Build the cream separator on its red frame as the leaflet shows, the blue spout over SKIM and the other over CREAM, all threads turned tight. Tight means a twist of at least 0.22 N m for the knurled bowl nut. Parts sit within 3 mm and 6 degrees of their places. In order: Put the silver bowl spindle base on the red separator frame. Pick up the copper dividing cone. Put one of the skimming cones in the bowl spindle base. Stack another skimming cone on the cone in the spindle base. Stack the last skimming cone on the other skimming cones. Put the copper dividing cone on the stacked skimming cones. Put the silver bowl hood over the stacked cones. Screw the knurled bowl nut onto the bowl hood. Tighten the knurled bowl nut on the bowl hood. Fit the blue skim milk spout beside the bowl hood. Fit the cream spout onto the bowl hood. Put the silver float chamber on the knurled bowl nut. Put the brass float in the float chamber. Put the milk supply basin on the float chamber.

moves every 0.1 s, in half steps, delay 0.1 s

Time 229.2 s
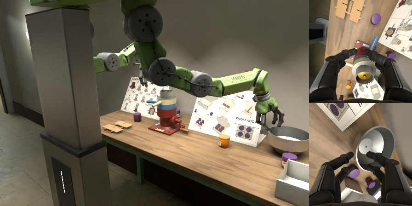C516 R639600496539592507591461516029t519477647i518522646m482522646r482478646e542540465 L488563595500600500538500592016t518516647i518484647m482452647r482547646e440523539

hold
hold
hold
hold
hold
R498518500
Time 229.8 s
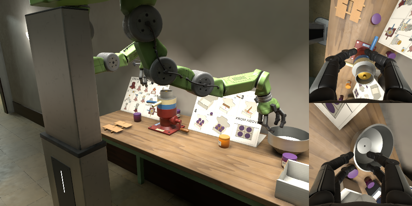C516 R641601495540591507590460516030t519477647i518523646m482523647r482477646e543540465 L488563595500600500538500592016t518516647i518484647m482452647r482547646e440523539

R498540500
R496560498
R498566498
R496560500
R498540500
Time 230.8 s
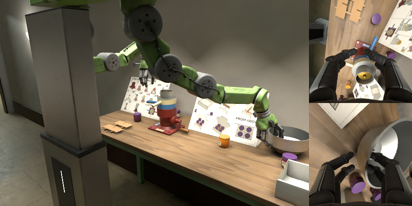C516 R641620496540592507590460516030t519477647i518523646m482523647r482477646e546542466 L488563595500600500538500592016t518516647i518484647m482452647r482547646e440523539

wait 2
Rt500505500i500496500m500495500r500504500
hold
Rt500505500i500496500m500495500r500504500
Rt500505500i500496500m500495500r500504500
Rt500505500i500496500m500495500r500504500
Rt500505500i500496500m500495500r500504500
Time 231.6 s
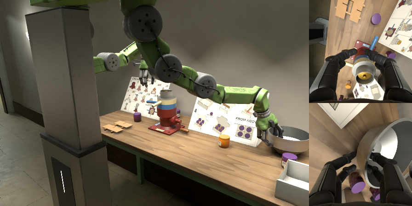C516 R641620496540591507590460516020t519482647i518519646m482518647r482481646e546542466 L488563595500600500538500592016t518516647i518484647m482452647r482547646e440523539

Rt500505500i500496500m500495500r500504500
Rt500505500i500496500m500495500r500504500
Rt500505500i500496500m500495500r500504500
Rt500505500i500496500m500495500r500505500
Rt499500500i500496500m500494500r500505500
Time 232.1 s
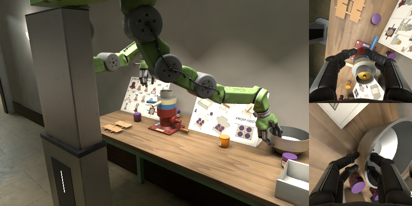C516 R641620496540591507590460516006t519491647i518513646m482511647r482487646e546542466 L488563595500600500538500592016t518516647i518484647m482452647r482547646e440523539

Rt500500499i500495500m500499499r500505500
Ri500501500m500500499r500505500
Rt500509496i500491496m500488495r500509496
Rt500521490i500473485m500470484r500526485
Rt500530481i500459470m500457468r500539470
Rt500531478i500457466m500455463r500541466
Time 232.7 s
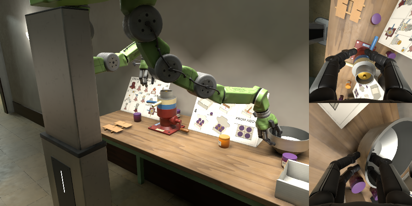C516 R641620496540592507590460516000t519494646i518509646m482508647r482493646e546542466 L488563595500600500538500592016t518516647i518484647m482452647r482547646e440523539

Rt499530479
Rt499529480r500541467
hold
Rm500455463
hold
R496484498
R496466498e488508497
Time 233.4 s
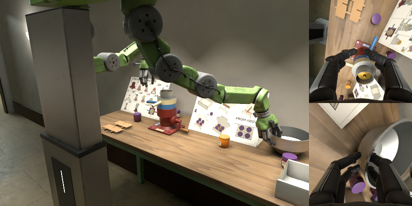C516 R641620495539592507590460516000t519496645i518509646m482507647r482494646e546542466 L488563595500600500538500592016t518516647i518484647m482452647r482547646e440523539

R488442495e477516492
R473418489500496498500e461516486 Le502502502
R451404485500490498500 L494498499
R434400481500484500500t499528481r500540468
R419410484498480502500
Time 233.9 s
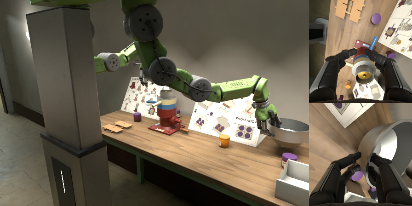C516 R636605493539592508590461519000t519496645i518509646m482507647r482494646e538545462 L488563595500600500538500593016t518516647i518484647m482452647r482547646e440524539

R410420495498476502500
R404430510498472504500
R401438524498470504500
R404444536498466504500
R406448551500464502500
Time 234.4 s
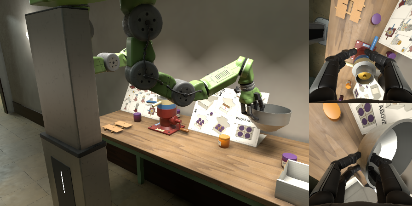C516 R615587493534593513586464537000t519496645i518509646m482507647r482494646e522547458 L488563595500600500538500593016t518516647i518484647m482452647r482547646e440524539

R411450561500462502500
R415452567500462502500
R418454572502462502500
R420454574504460502500
R420456576504460500500
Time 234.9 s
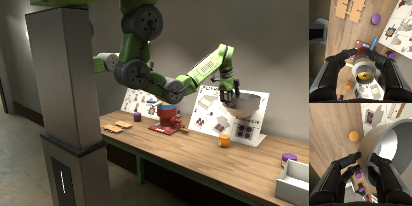C516 R590574509525594522569467565000t519496645i518509646m482507647r482494646e513545459 L488564595500600500538500592016t518516647i518484647m482452647r482547646e440524539

R420456576504462498500m500455462
R420454576504462498500
R420454576506464499500
R420454576506466499500
R417454578508468499500
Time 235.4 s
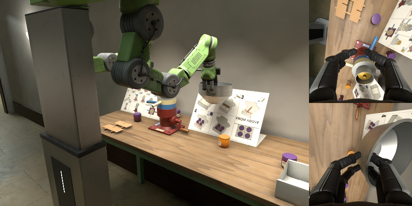C516 R570563529516594531543465583000t519496645i518509646m482507647r482494646e510540463 L488564595500600500538500592016t518516647i518484647m482452647r482547646e440524539

R420456576508470499500
R420456576506472497500
R420456576506478497500
R420458574506484499500e491490543
R427466565506490499500e492492541
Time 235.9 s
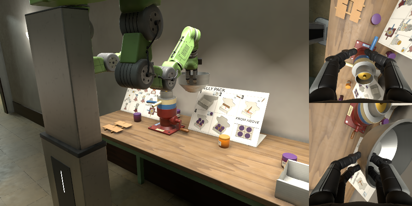C516 R551553548510593536522462590000t519496645i518509646m482507647r482494646e507534471 L488564595500600500538500592016t518516647i518484647m482452647r482547646e440524539

R440474554t499527482i500457466m500454461e490490535
R458482536504498500500e492490523
R474488519e495496514
R487492507e497500506
hold
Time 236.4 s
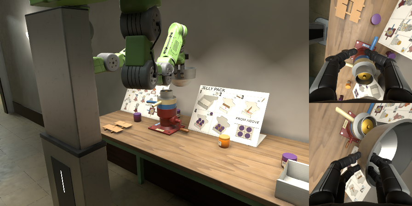C516 R535547563508592538516461591000t519496645i518509646m482507647r482494646e505532479 L488564596500600500538500592016t518516647i518484647m482452647r482547646e440524539

hold
hold
R498496496504500498500
hold
hold
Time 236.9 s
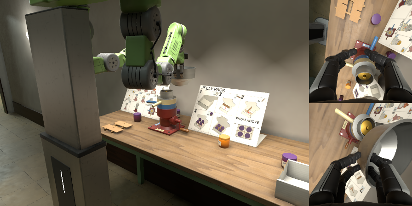C516 R535547563507592539516461590000t519496645i518509646m482507647r482494646e505532479 L488564596500600500538500592016t518516647i518484647m482452647r482547646e440524539

hold
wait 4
R500494496
Ri500457465m500454460r500540469
hold
hold
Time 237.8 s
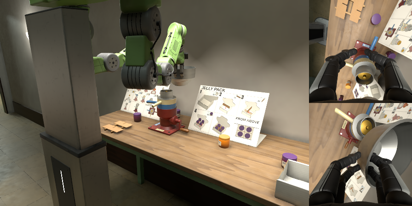C516 R535547563508592539516460590000t519496645i518509646m482507647r482493646e505532479 L488564596500600500538500592016t518516647i518484647m482452647r482547646e440524539

R476498501
R451502507504500498500
R430502511
R422504512
R428510513504500498500m500454459r500539470
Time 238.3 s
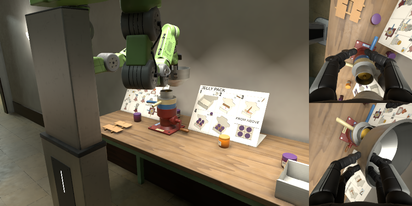C516 R525548565508591540516459590000t519496645i518509646m482507647r482493646e501533478 L488564596500600500538500592016t518516647i518484647m482452647r482547646e440524539

R443518510
R465526504r501540469
R482528500
R494526497
R498520496
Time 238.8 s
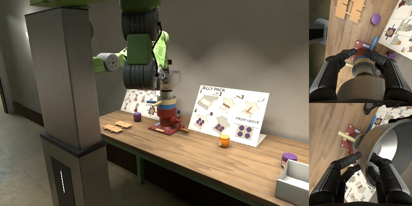C516 R514555567509591540516459590000t519496645i518509646m482507647r482493646e497536477 L488564596500600500538500592016t518516647i518484647m482452647r482547646e440524539

R498514496t499527483r501540470
R498510496
hold
R498498496502500498500
hold
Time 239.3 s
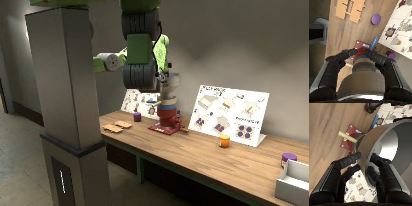C516 R514558567509591540516459590000t519496645i518509646m482507647r482493646e496539475 L488564596500600500538500592016t518516647i518484647m482452647r482547646e440524539

hold
R500496498
hold
R500498498500500500500t499521488i501465476m500462472r501532479
Rt500507497i500486494m500485493r500512495
Rt500499500i500501500m500501500r500499500
R498500496t500499500r500499500
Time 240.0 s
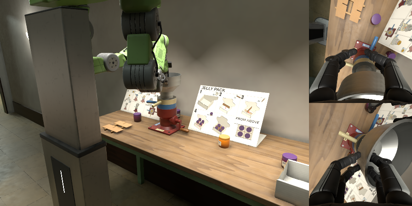C516 R514558567509591540516459590000t519495645i518509646m482507647r482493646e496538476 L488564596500600500538500592016t518516647i518484647m482452647r482547646e440524539

Rt500499499i500501499m500501499r500499499
Rt500498499i500501499m500501499r500498499
Rt500494500i500504499m500506499r500494500
Rt499486501i500512500m500513499r500487501
Rt499483501i500516500m500516500r500484501
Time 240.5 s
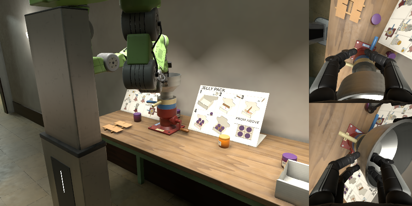C516 R514558567509591540516459590006t519491645i518513646m482511646r482490645e496539475 L488564596500600500538500592016t518516647i518484647m482452647r482547646e440524539

Rt500482501i500518501m500517501r500482501
Rt500483500i500517500m500517500r500482500
Rt500488500i500511500
Rm500507500r500493500
hold
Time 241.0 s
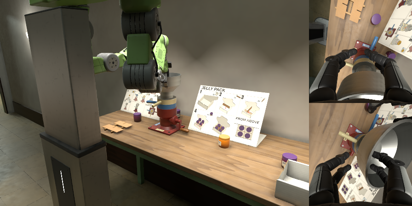C516 R514558567509591540516459590056t518465646i518536646m482535646r482465647e496539475 L488564595500600500538500592016t518516647i518484647m482452647r482547646e440524539

R500496498 L498498500
R500476498 L487494511500496500500
R500452498 L475488526500492500500
R504424498 L461482542500486500500
R512406501500502500500 L450478555500480500500
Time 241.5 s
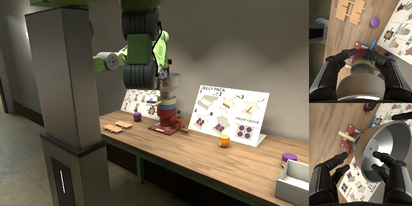C516 R514554567509591540516459590059t518463646i518538646m482537647r482463647e497536477 L485563598500600500535500594016t518516647i518484647m482452647r482547646e440523540

R529400511500504500500 L445476561500476500500
R546408525500506500500 L448476559502478500500
R552418542500508500500 L459480546502484500500
R549428553500508500500 L470486533500490500500
R535444554500506500500e521452567 L482490518
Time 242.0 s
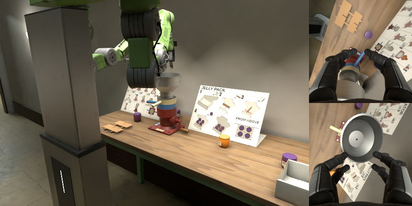C516 R524528574511591539520459589059t518463646i518538646m482537647r482463647e501519488 L472557614500600500517500598016t518516647i518484647m482452647r482547646e437518548

R520460544502504498500e514468554 L491492509
R507476529e507482533 L496496500502500500500
R501486514e502490518
Re501498510
hold
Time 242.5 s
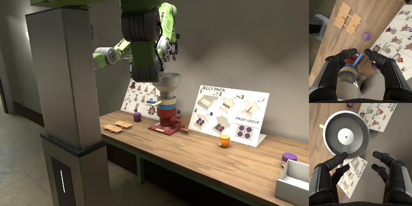C516 R528521584512591539522459589059t518463646i518538646m482537647r482463647e505510499 L470556616500600500516500599016t518516647i518484647m482452647r482547646e436517550

R500500496
hold
hold
hold
hold
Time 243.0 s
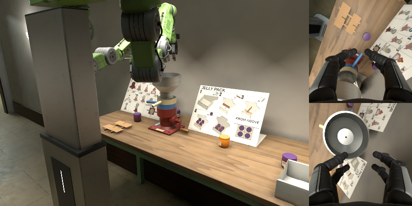C516 R528521584512591540522459588059t518463646i518538646m482537647r482463647e505510499 L470556616500600500516500599016t518516647i518484647m482452647r482547646e436517550

hold
hold
hold
R503498494 L502498496
hold
R500500496
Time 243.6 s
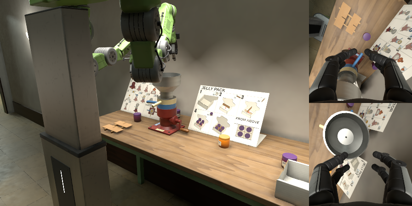C516 R528521584512591540522459588059t518463646i518538646m482537647r482463647e505510499 L470556616500600500516500599016t518516647i518484647m482452647r482547646e436517550

hold
hold
hold
hold
R500498496 L500498496
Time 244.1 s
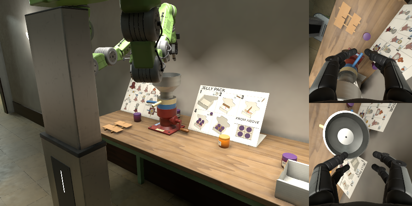C516 R528521584512591540522459588059t518463646i518538646m482537647r482463647e505511499 L470556616500600500516500599016t518516647i518484647m482452647r482547646e436517550

hold
hold
hold
hold
hold
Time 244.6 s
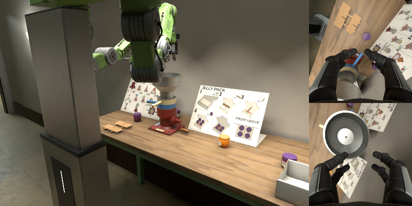C516 R528521584512591540522459588059t518463646i518538646m482537647r482463647e505510499 L470556616500600500516500599016t518516647i518484647m482452647r482547646e436517550

done
